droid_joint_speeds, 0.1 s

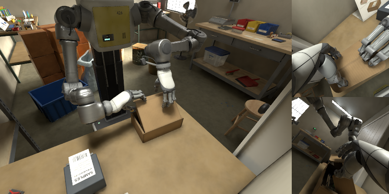R joints 19 14 2 104 98 -87 -57, 546 -77 152, 0 74 -67, 0 67 74, 49, tips 13 20 134, 25 83 136, 7 87 136, -12 88 131. L joints 65 38 -68 117 51 -91 83, 586 33 171, -24 3 -97, -97 8 24, 85, tips 10 0 134, 25 -102 135, 7 -102 135, -11 -103 131. Torso joints 785. Base. Camera 1011 -331 618, -65 43 -63, 53 85 3

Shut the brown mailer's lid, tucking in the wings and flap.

[0.00, 0.00, 0.00, 0.00, 0.00, 0.00, 0.00, 0.54, 0.000, 0.000, 0.000, 0.000, 0.000, 0.000, 0.000, 0.000, 0.000, 0.000, 0.000, 0.000, 0.00, 0.00, 0.00, 0.00, 0.00, 0.00, 0.00, 0.18, 0.000, 0.000, 0.000, 0.000, 0.000, 0.000, 0.000, 0.000, 0.000, 0.000, 0.000, 0.000, 0.000, 0.000, 0.000, 0.00]
